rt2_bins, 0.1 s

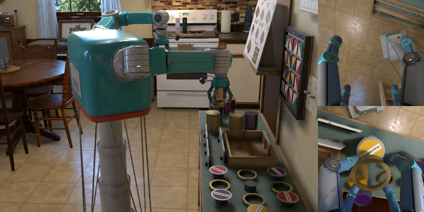R 522 -33 157, 0 1 -100, 85 53 0, 67, tips 0 -40 123, 40 0 123, 0 40 123, -40 0 123. L 390 342 308, 0 0 -100, 53 -85 0, 126, tips 0 73 123, 73 0 123, 0 -73 123, -73 0 123. Base. Camera -349 -1399 687, 36 87 -32, 92 -39 -2

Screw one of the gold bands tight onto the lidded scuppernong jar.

0 124 129 125 128 128 128 150 128 128 128 128 128 128 128 128 128 128 128 128 128 128 128 128 128 128 0 128 128 128 128 128 128 128 128 128 128 128 128 128 128 128
